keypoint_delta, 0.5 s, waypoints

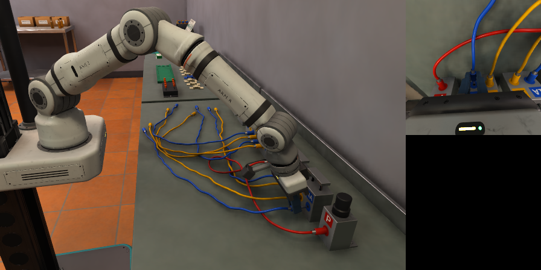R 234 483 591, 33 94 6, -16 0 99, 13. Base. Camera 1377, 0 44 90, 100 -1 0

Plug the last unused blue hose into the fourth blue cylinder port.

R525500504499500513503501487 B500500500
